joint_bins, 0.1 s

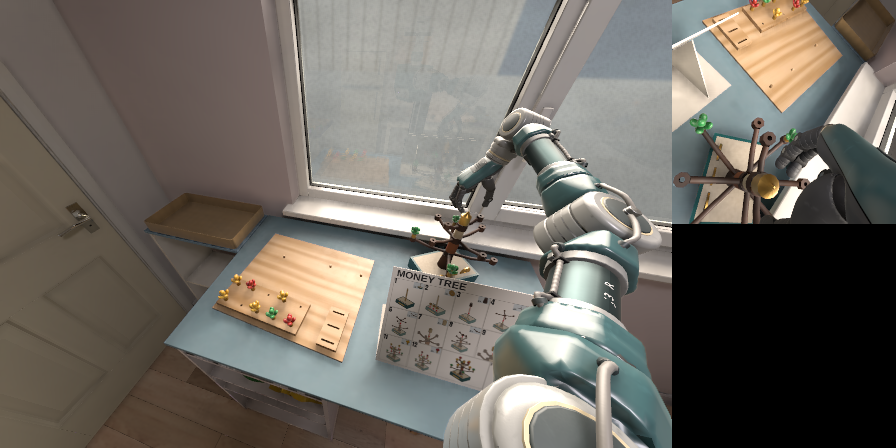R joints 89 78 -71 41 95 -101 -87, 396 -675 1232, -19 -25 -95, 58 75 -32, 47, tips 15 16 124, 24 78 125, 6 78 125, -10 41 61, -21 39 56. Torso joints 889. Base. Head -30 40. Camera 127 -50 1620, 66 -38 -64, -50 -87 0

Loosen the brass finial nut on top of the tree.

129 134 131 133 128 130 140 123 128 128 128 128 128 128 128 128 128 128 128 128 128 128 128 128 128 128 128 128 128
